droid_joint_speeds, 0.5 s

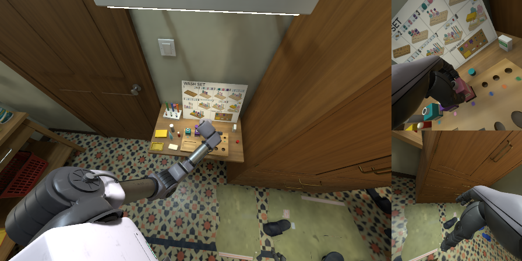R joints -41 21 129 5 -50 17, 270 -330 83, 0 0 -100, 100 0 0, 96, tips 15 -12 123, 26 105 124, 5 106 125, -16 106 122, -40 102 103. L joints 17 -4 80 -28 -68 42, 569 303 100, 0 0 -100, -78 -62 0, 31, tips 15 -23 124, 22 -69 126, 5 -69 125, -12 -43 56, -28 -40 51. Torso joints 539. Base. Head 45 60. Camera 207 47 856, 35 36 -87, 71 -70 0

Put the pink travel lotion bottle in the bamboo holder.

[0.00, 0.00, 0.00, 0.00, 0.00, 0.00, 0.00, 0.000, 0.000, 0.000, 0.000, 0.000, 0.000, 0.000, 0.000, 0.000, 0.000, 0.000, 0.000, 0.000, 0.000, 0.000, -0.03, 0.03, 0.01, 0.09, 0.06, 0.00, 0.83, 0.000, 0.000, 0.000, 0.000, 0.000, 0.000, 0.000, 0.000, 0.000, 0.000, 0.000, 0.000, 0.000, 0.000, 0.000, 0.000, 0.000, 0.000, 0.000, 0.00, 0.00]
